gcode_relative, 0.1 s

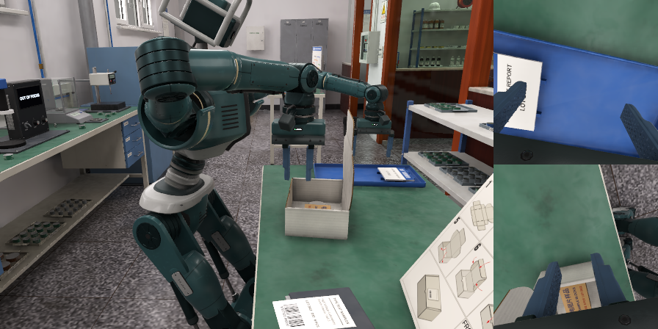R 353 -222 210, 0 0 -100, -99 -15 0, 36. L 495 366 113, -2 -2 -100, -98 -19 2, 110. Base. Camera 513 -998 478, -32 90 -30, 94 33 -2

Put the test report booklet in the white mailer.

T2 G91 G1 X19.2 Y17.5 Z-2.7 A0.2 B0.2 C0.7 S109.8
